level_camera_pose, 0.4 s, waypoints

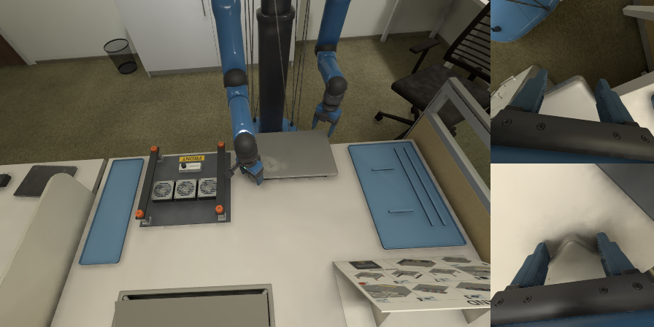R -21 827 502, 6 100 7, -74 0 67, 71. L 302 829 738, -6 99 -9, 76 -2 -65, 71. Base. Camera 1598, -5 83 56, 100 6 0
R495707375506600507426500567071 L575707434494599491576498435071 B500500500

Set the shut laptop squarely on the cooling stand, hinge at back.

R496708374508599509425500567070 L575708432493599491575500434070 B498500500
